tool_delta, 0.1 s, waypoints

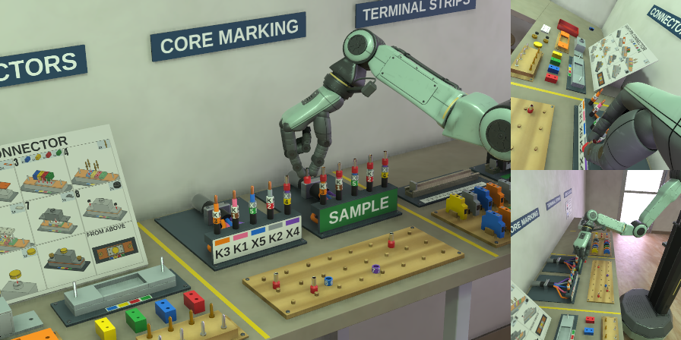R 83 626 1582, 1 100 -7, -100 0 -8, 0, tips 19 43 148, 22 66 150, 8 53 79, -14 50 71. Base. Camera 804, -1 37 93, 100 3 0

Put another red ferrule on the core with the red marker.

R468554494500500500501t502510497i501490496m500501496r500501497 B500500500
